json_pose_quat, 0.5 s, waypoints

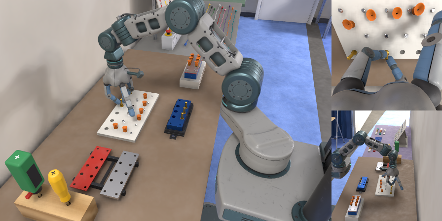R 616 -156 45, 0 0 -100, 66 75 0, 3, tips 0 -11 157, 122 0 140, 0 11 157, -121 0 140. Base. Camera 164 562 654, 26 -73 -63, -94 -33 -1
{"arm": {"position": [0.616, -0.156, 0.045], "rotation": [0.001, -0.354, -0.935, 0.001], "gripper": 0.003, "thumb": [0.000, -0.011, 0.157], "index": [0.122, 0.000, 0.140], "middle": [0.000, 0.011, 0.157], "ring": [-0.121, 0.000, 0.140]}, "base": [0.000, 0.000, 0.000]}

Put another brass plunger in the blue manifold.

{"arm": {"position": [0.596, -0.154, 0.082], "rotation": [0.002, -0.350, -0.937, 0.002], "gripper": 0.000, "thumb": [0.000, -0.003, 0.152], "index": [0.109, 0.000, 0.150], "middle": [0.000, -0.004, 0.149], "ring": [-0.108, 0.000, 0.150]}, "base": [0.000, 0.000, -0.001]}
